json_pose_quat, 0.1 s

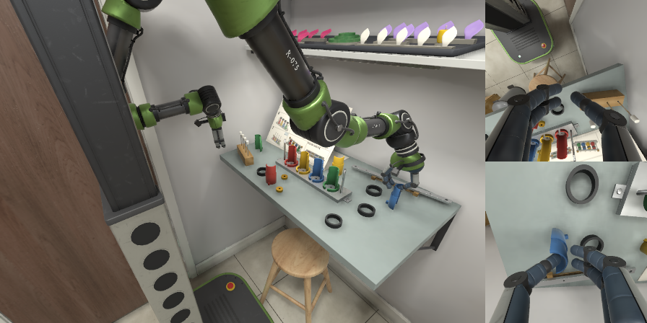R 669 -278 948, 12 12 -99, -18 98 9, 14, tips 0 -16 145, 12 15 146, -12 15 146. L 272 268 1035, 10 3 -99, 45 89 7, 13, tips 0 15 146, 12 -15 147, -12 -14 147. Base. Camera -102 -568 1484, 42 74 -52, 84 -53 -8
{"right": {"position": [0.669, -0.278, 0.948], "rotation": [0.066, -0.088, 0.992, 0.054], "gripper": 0.014, "thumb": [0.000, -0.016, 0.145], "index": [0.012, 0.015, 0.146], "middle": [-0.012, 0.015, 0.146]}, "left": {"position": [0.272, 0.268, 1.035], "rotation": [0.044, 0.234, 0.971, 0.026], "gripper": 0.013, "thumb": [0.000, 0.015, 0.146], "index": [0.012, -0.015, 0.147], "middle": [-0.012, -0.014, 0.147]}, "base": [0.000, 0.000, 0.000]}

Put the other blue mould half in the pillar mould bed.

{"right": {"position": [0.669, -0.278, 0.947], "rotation": [0.067, -0.088, 0.992, 0.053], "gripper": 0.008, "thumb": [0.000, -0.013, 0.145], "index": [0.012, 0.011, 0.146], "middle": [-0.012, 0.010, 0.146]}, "left": {"position": [0.271, 0.268, 1.035], "gripper": 0.012}}
